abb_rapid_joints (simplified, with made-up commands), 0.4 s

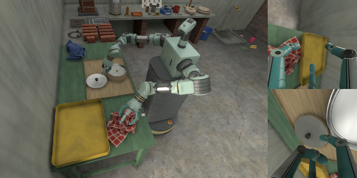R joints 77 36 -76 95 -152 98 78, 628 -184 113, 43 1 -90, -58 77 -27, 46, tips 0 28 103, 28 16 146, -28 16 146. L joints -38 133 24 113 76 -63 -48, 584 420 256, 64 34 -69, 48 53 70, 80, tips 0 48 147, 42 -24 147, -42 -24 147. Torso joints 303. Base. Camera 717 820 1038, -25 -60 -76, -95 28 9
T_ROB_R: MoveAbsJ [76.7,35.5,-76.3,94.9,-151.7,98.5,77.5], v10, fine, tool0;
T_ROB_R: g_MoveTo 45.6;
T_ROB_R: Set_thumb [0.0,28.5,102.7];
T_ROB_R: Set_index [28.0,15.7,146.2];
T_ROB_R: Set_middle [-27.6,15.9,146.3];
T_ROB_L: MoveAbsJ [-38.1,133.4,23.9,113.3,75.6,-62.5,-47.9], v10, fine, tool0;
T_ROB_L: g_MoveTo 80.5;
T_ROB_L: Set_thumb [0.0,48.4,146.8];
T_ROB_L: Set_index [41.6,-24.1,146.6];
T_ROB_L: Set_middle [-41.6,-24.1,146.6];
Set_torso [302.8];
Set_base [0.0,0.0,0.0];

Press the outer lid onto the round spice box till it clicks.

T_ROB_R: MoveAbsJ [85.0,24.9,-88.2,76.5,-145.2,97.9,60.2], v200, fine, tool0;
T_ROB_R: g_MoveTo 46.1;
T_ROB_R: Set_index [28.1,15.8,146.2];
T_ROB_R: Set_middle [-28.0,15.8,146.4];
T_ROB_L: MoveAbsJ [-38.0,133.4,23.9,113.3,75.6,-62.5,-48.0], v10, fine, tool0;
T_ROB_L: g_MoveTo 80.9;
T_ROB_L: Set_thumb [0.0,48.5,146.9];
T_ROB_L: Set_index [41.9,-24.4,146.6];
T_ROB_L: Set_middle [-41.9,-24.4,146.6];
Set_base [0.0,0.1,0.0];
